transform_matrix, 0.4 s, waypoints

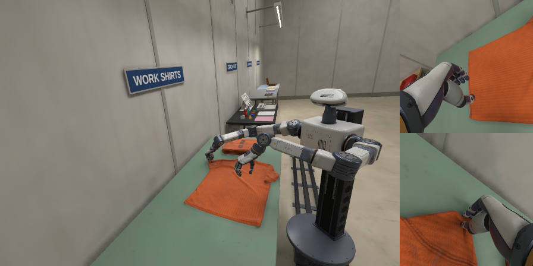R 612 -600 17, -4 6 -100, 61 -79 -7, 2, tips 15 36 125, 21 53 126, 3 54 126, -13 47 122, -27 49 109. L 641 -17 232, 0 0 -100, -87 49 0, 40, tips 15 -19 124, 21 -74 125, 4 -74 125, -13 -75 122, -27 -77 109. Base. Camera 1129 735 795, -30 -89 -33, -93 35 -11
right matrix: 0.793 0.608 -0.042 0.612 0.609 -0.791 0.057 -0.600 0.001 -0.071 -0.997 0.017; gripper: 0.002; thumb: 0.015 0.036 0.125; index: 0.021 0.053 0.126; middle: 0.003 0.054 0.126; ring: -0.013 0.047 0.122; little: -0.027 0.049 0.109
left matrix: -0.492 -0.871 -0.004 0.641 -0.871 0.492 -0.002 -0.017 0.004 0.002 -1.000 0.232; gripper: 0.040; thumb: 0.015 -0.019 0.124; index: 0.021 -0.074 0.125; middle: 0.004 -0.074 0.125; ring: -0.013 -0.075 0.122; little: -0.027 -0.077 0.109
base: 0.000 0.000 0.000

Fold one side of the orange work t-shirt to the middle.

right matrix: 0.785 0.619 -0.025 0.610 0.620 -0.785 0.023 -0.599 -0.005 -0.034 -0.999 0.029; gripper: 0.000; thumb: 0.019 0.072 0.108; index: 0.019 0.032 0.117; middle: 0.005 0.043 0.120; little: -0.027 0.048 0.109
left matrix: -0.499 -0.867 -0.002 0.642 -0.867 0.499 -0.002 -0.017 0.002 0.001 -1.000 0.232; thumb: 0.015 -0.020 0.125; index: 0.020 -0.075 0.125
